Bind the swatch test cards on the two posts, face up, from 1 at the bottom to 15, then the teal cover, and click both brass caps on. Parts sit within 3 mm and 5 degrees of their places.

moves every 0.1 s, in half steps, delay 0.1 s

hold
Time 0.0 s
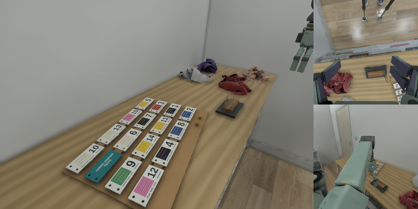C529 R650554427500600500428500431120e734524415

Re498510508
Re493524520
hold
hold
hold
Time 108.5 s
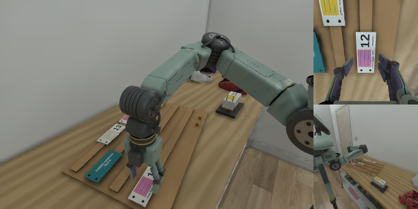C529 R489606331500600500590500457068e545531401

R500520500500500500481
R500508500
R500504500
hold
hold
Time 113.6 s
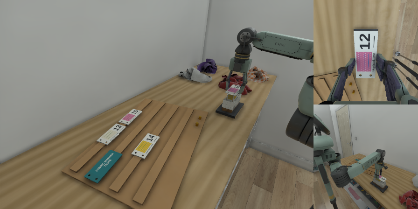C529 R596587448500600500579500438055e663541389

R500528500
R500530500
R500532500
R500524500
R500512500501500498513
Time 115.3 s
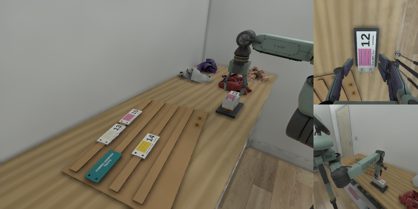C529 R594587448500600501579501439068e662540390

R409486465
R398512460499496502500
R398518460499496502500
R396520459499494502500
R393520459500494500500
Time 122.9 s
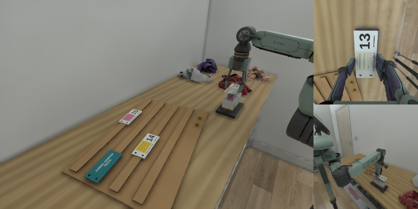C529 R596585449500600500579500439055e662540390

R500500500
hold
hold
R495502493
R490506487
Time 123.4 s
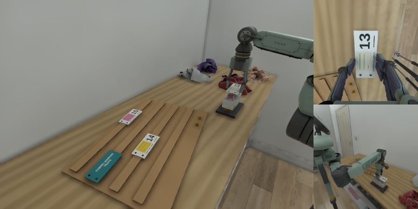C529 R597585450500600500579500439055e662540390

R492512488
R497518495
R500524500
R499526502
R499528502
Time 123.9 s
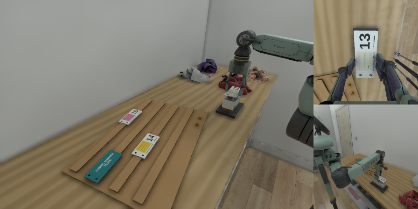C529 R596590448500600500579500439055e663542390

R500528500502500501500
R500520500
R500510500500500500513
hold
hold
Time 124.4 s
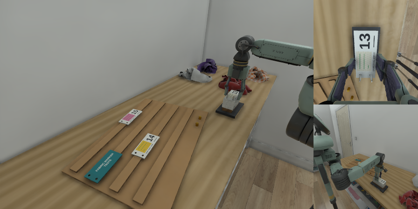C529 R596595448500600500579500439060e664544390

hold
hold
hold
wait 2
R500476500
R497448497
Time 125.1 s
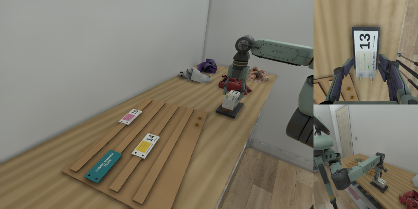C529 R596594448500600500579500439068e664544390

R483424489
R465422476500498500500
R440452459500496500500
R421486445500496500500e475490523
R410512439500496500500e470498529
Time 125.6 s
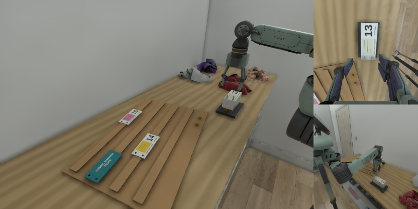C529 R584579440500600501580500441068e659536392

R409520438499494502500
R409522438499494502500
R410520439499494502500
R408522435
R410520436500496500500
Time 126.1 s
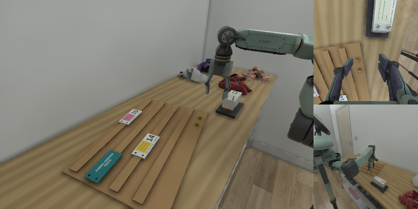C529 R563584426500600501583500444068e651534399

R409520438499494502500
R410520439499494502500e427496543
R412522440499494502500
R410522439500494500500
R407524436500494500500
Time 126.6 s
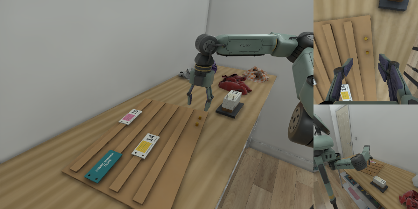C529 R538590408500600500586500449068e628531411

R410524439499496502500
R410524439499496502500
R410524439499494502500e398504521
R410524439500494503500e395510515
R410526439500494503500
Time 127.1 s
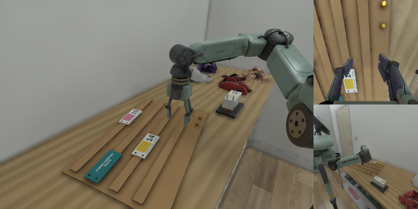C529 R514596392500600500588500452068e601530417

R413526439
R411526437500494500500
R412526440500494500500
R418524445
R434520454500496503500
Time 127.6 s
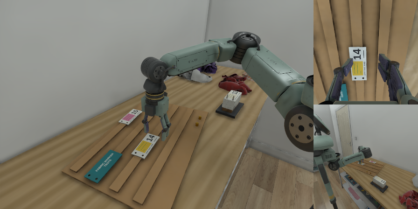C529 R494602378501600500590499456068e578531416

R455514469
R478508486
hold
R500500500
hold
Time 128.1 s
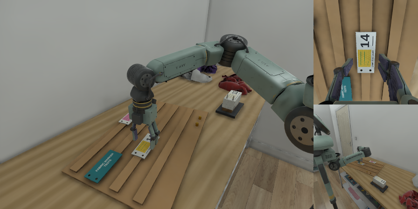C529 R486605373500600500590500457068e566533413

R500502500
R500518500
R500532500
R500530500
R500518500500498500481
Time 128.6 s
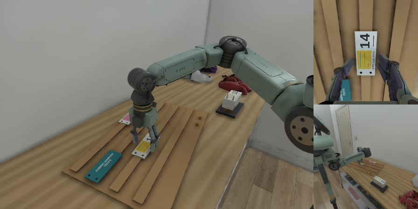C529 R486610373500600500590500457068e566535413

R501510498
hold
hold
hold
R503474503e507496501
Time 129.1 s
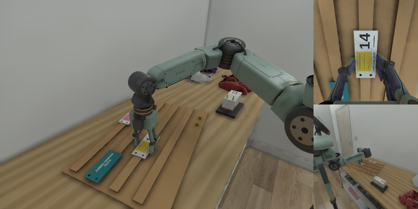C529 R486611373500600500591500458056e566536414

R511450509500502500491
R539442528
R568450547498504499500
R587462561498506499500
R593470566498506499500
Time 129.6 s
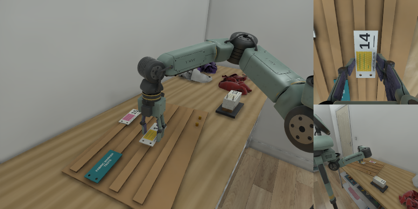C529 R498599381499600500590501456055e581531416

R596476566501506498500
R598476568501506498500e615498501
R594478565500506497500
R595478568498506499500
R594478565
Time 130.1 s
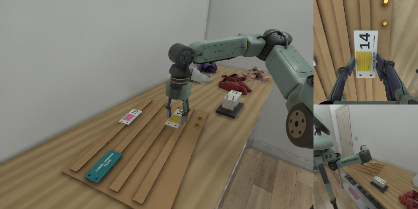C529 R520594396500600500587500451055e606530416

R594476565501504498500
R594476565501506498500
R593478566500506497500e588510468
R593478566498506499500e582514465
R595478568500506500500e578514461
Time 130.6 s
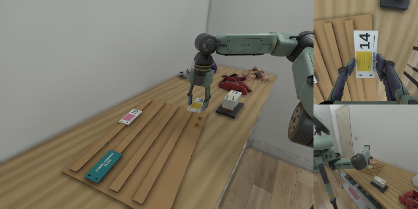C529 R547587415500600499585500447055e637532407

R594476565501506498500e572510459
R594480565501506498500
R593484566501506498500
R596490569501506498500
R595496568501506498500
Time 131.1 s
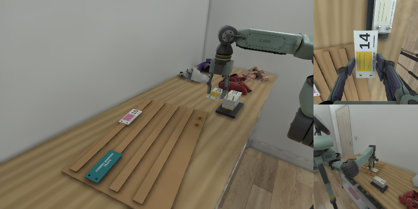C529 R569582430499600500582501443055e651534399

R598504568501506498500
R593510564500506500500
R587514561
R572516551501504498500
R551512536
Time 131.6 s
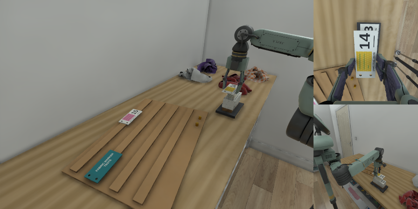C529 R594585448499600500580500439055e662539390

R524506518501502498500
R509502508
hold
hold
R498500499
hold
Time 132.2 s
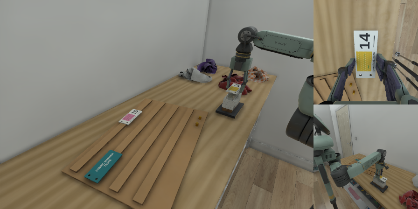C529 R597585450500600500579500439055e662540389

hold
R498500499
hold
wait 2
R494504495
R489508488
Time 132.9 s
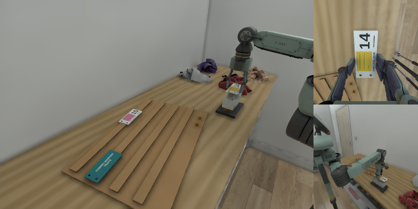C529 R597586450500600500579500439055e662540389

R491512489e503510500
R497518495e504516501
R500528500
R500536500
R500530500
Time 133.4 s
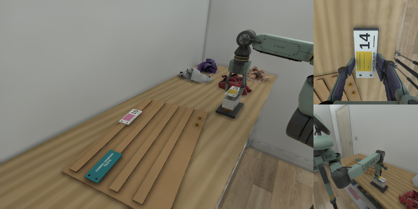C529 R596590448500600500579500439055e663543390

R500518500502500501513
R500506500
hold
hold
hold
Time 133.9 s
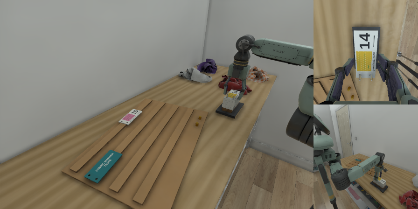C529 R596594448499600501579501439068e664544389

hold
hold
hold
R502500501
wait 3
R500474500
R496448499
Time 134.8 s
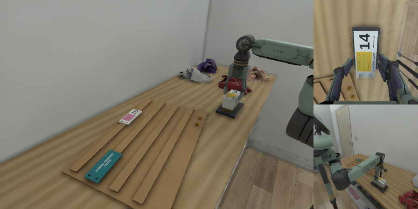C529 R596594448499600501579501439068e664544389

R480426496
R457424492
R427452487498496499500
R403490481498494499500
R391516480500494500500
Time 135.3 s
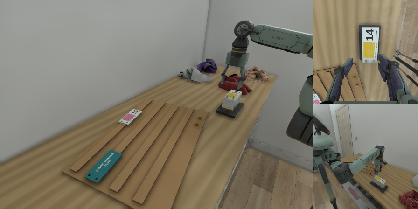C529 R588579447500600501580501440068e658536393

R391524480500496500500
R392524479500494500500
R391524480e429506550
R389524479502494501500
R392524479502494501500
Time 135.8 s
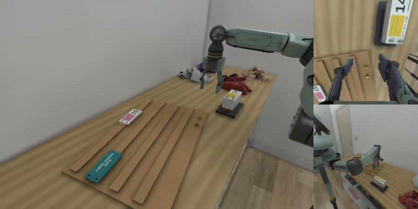C529 R560584442500600500582500443068e641535406

R392524479500494500500
R393524480499496502500
R391524480500496503500
R392524482502494501500
R392524479500494500500
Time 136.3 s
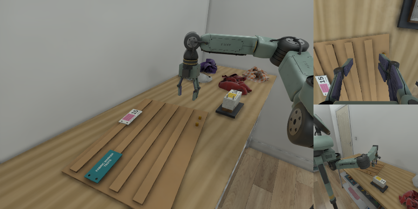C529 R529591436500600500585500448068e614536417

R392524479500494500500
R393524480500494503500
R391524480500494503500
R391524480502496501500
R392524479502496501500
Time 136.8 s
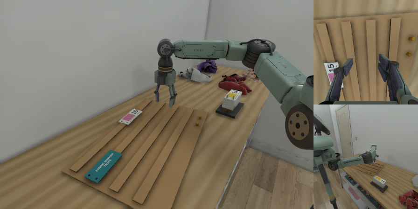C529 R504596431500600500588500452068e594538419

R392524479502494501500
R392524482502494501500
R392524482502494501500
R399524482
R422518486500496503500
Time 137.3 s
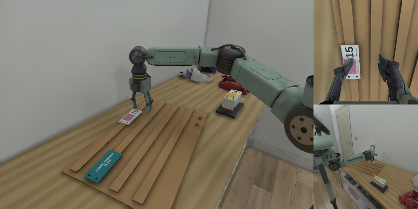C529 R474603425501600500590499456068e561544413

R445512490
R473506498
hold
hold
R502498501500500500500
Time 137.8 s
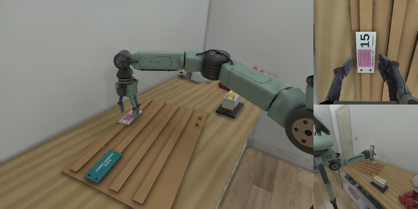C529 R464605423500600500590500457068e553546410

hold
hold
R500518500
R500534500
R500536500
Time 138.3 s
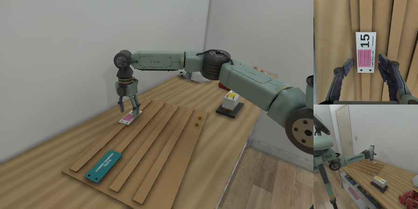C529 R464607423500600500590500457068e553547411

R500520500500498500481
R501510498
hold
hold
hold
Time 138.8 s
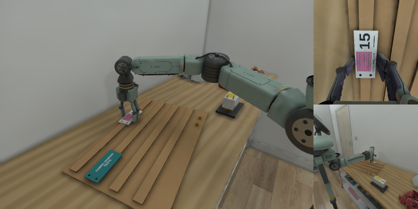C529 R464611423500600500591500458058e553549411

hold
hold
R499500502500500500492
hold
R500500500
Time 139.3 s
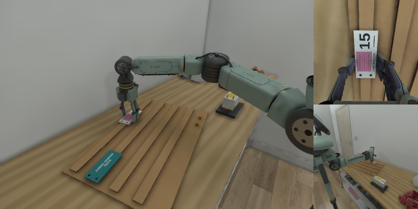C529 R464611423500600500591500458055e553549411

hold
R503486500
R506460502
R529444506500502500500e528476511
R563446512500504500500e563472525
R597458519500506500500e596472535
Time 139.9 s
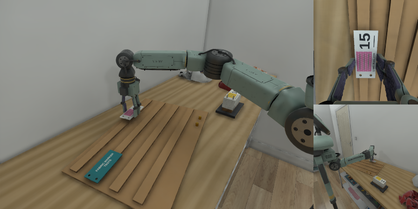C529 R468604424500600500591500458055e556546411

R612466522498506499500e610476534
R617474523498506499500
R615476525498506499500
R612478522498506499500
R612476522
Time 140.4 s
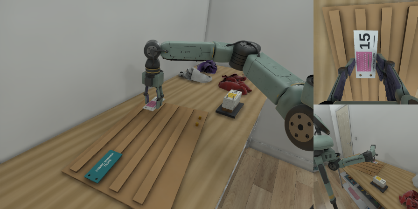C529 R499595431499600501588501452055e589538419

R615478522498504499500
R615478522498506499500
R615478522498506499500
R615476525498506499500
R613476525498506499500e596496474
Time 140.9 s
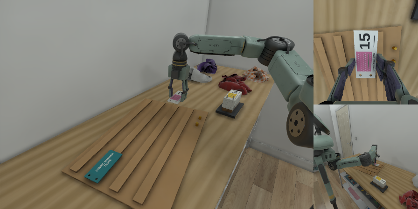C529 R525590436499600501586501449055e611535417

R612476522498506499500e591500470
R612478522498506499500
R617478523498506499500
R614482524
R615488522500504497500
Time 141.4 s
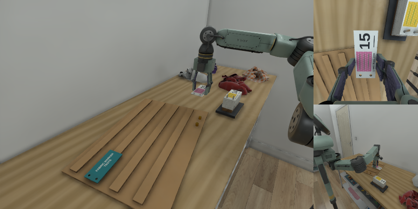C529 R554584442499600500583500445055e635535409

R614494524501506498500
R617498523500508500500
R614506524498506499500
R612512522498506499500
R600516522e551524459
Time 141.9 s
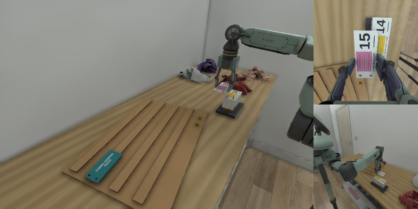C529 R583583448500600500581500441055e654536396

R576514515501504498500
R543510508
R517504504
R504500501500500500500
hold
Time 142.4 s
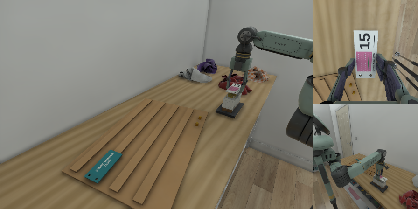C529 R597586450500600500579500439055e662540390

hold
R507490511
R514484520
R517492523
R514508520
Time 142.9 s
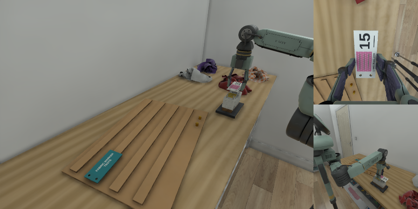C529 R600584453500600500579500439055e662539390

R510512513
hold
hold
hold
R486500483
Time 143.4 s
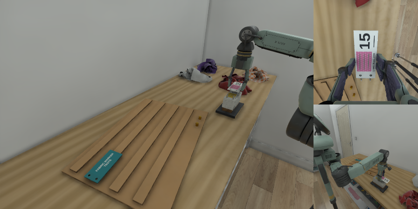C529 R601585455500600500579500439055e662540390

R475500465
R472504463
R481510473
R489518488
R495520496
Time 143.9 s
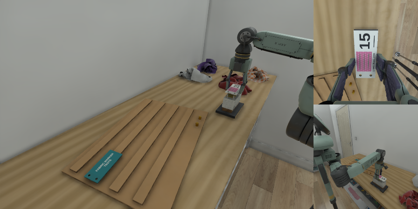C529 R596587448500600500579500439055e663540389

R500524500
R500528500
R500524500
R500514500500500500513
hold
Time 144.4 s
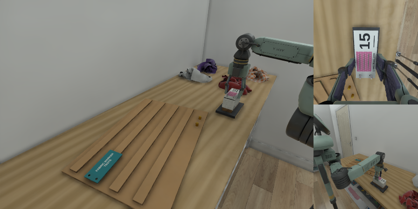C529 R596593448500600500579500439056e663543389

hold
hold
hold
hold
R500472500
R497446497
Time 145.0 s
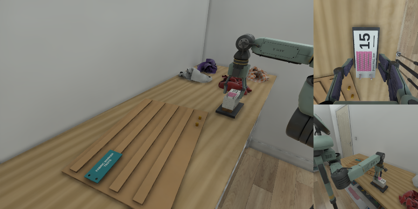C529 R596593448500600500579500439068e663542389

R482422487
R460422473
R434450457500498500500
R416490441500496500500e472486523
R406514435500494500500e468496531
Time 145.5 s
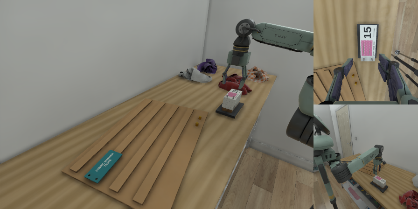C529 R586577442500600500580500439068e658534392

R406518435
R406520435500496500500
R404520434499496502500
R408520435499496502500
R408520435499496502500
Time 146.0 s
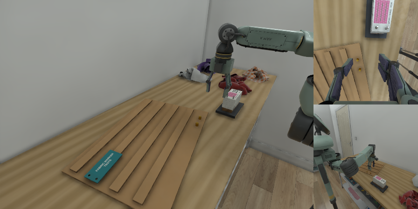C529 R564581426500600501582500442068e649531399

R406520435499494502500
R407520436e422496542
R406520435500496500500
R406520435500496500500
R404518434499494502500e400520543
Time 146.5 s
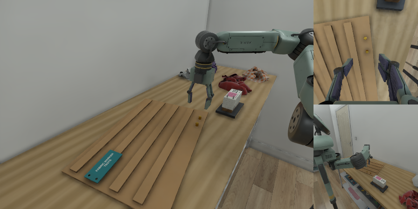C529 R540587410501600500584500445068e630528409

R406520435e397532541
R404520437499496502500e390520530
R404520434500496500500e386500516
R406520435502496501500e389498507
R406520435500496503500
